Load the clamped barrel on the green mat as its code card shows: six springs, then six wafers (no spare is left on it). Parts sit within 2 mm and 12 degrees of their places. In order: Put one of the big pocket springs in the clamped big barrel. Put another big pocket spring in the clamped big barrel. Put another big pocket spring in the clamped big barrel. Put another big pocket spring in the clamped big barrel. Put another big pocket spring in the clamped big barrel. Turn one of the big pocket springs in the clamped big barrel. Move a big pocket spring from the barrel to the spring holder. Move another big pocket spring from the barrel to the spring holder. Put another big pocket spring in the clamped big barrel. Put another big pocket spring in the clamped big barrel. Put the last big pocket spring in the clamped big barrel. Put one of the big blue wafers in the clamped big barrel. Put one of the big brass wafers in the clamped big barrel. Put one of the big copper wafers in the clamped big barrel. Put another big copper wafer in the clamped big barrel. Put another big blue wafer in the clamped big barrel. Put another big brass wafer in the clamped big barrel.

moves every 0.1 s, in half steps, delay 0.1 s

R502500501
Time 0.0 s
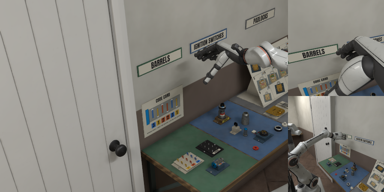C530 R552678616426565516494469595136t521485675i530648677m506649678r482650673l460647646e689680522

B497503500
B490510500
B480519500
B471528499
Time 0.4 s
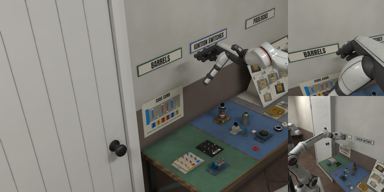C530 R551678613426565516493469595136t521485675i530648677m506649678r482650673l460647646e688680520

B464535499
B459539499
B456542499
B456542499
